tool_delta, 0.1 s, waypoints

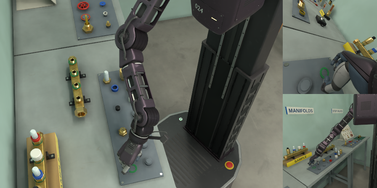R -28 1095 508, 0 100 1, -60 1 -80, 23, tips 14 15 90, 13 64 92, 5 36 62, -8 34 55, -18 33 50. Base. Camera 1123, 0 80 60, 100 0 0

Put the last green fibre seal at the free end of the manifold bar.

R500500518499500502499t501500500i500500500m500501498r500499499l501500499 B500500500
